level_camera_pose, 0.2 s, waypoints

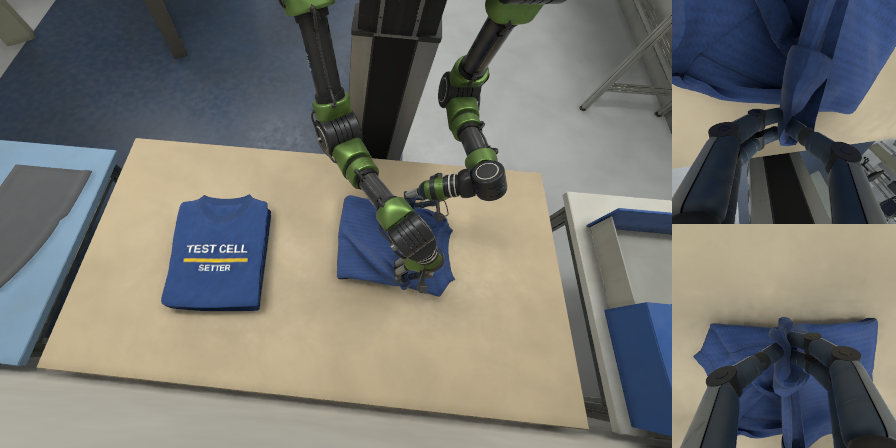R 201 835 204, -13 99 -11, -99 -12 10, 2, tips 0 -8 142, 12 11 146, -12 11 145. L 239 834 435, -30 93 20, -95 -30 -2, 1, tips 0 9 143, 12 -9 145, -12 -9 145. Base. Camera 942, 1 92 39, 100 -1 0
R550709301487599489401488510002t500500500i500500500m500500500 L560709359470593520405470498001t500500500i500500500m500500500 B500500500

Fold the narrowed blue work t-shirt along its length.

R555716299489599488401490510000t500512494i500489495m500488495 L567716359473594520404473498000t500487494i500510496m500509495
